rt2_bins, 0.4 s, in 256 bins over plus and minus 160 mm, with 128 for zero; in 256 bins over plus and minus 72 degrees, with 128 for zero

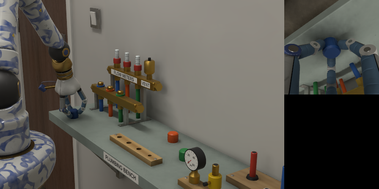R 482 123 25, 26 4 -96, 96 9 27, 28, tips 0 -22 146, 18 11 146, -20 11 145. Base. Camera -685 -931 541, 81 52 -28, 54 -84 0

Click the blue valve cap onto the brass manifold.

0 140 124 161 128 129 115 232 128 128 128 128 128 128 128 128 128 128 128 128
